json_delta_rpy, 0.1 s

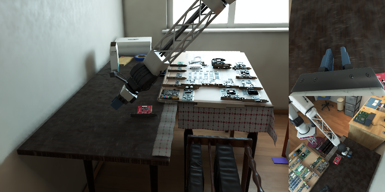R 697 699 89, 45 54 -71, 77 -64 0, 23. Camera -292 1214 595, 76 -52 -39, -58 -82 -4

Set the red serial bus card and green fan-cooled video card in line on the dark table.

{"arm": {"position": {"x": -3.6, "y": -22.4, "z": -1.7}, "rotation": {"roll": 0.3, "pitch": 0.0, "yaw": 0.8}}}
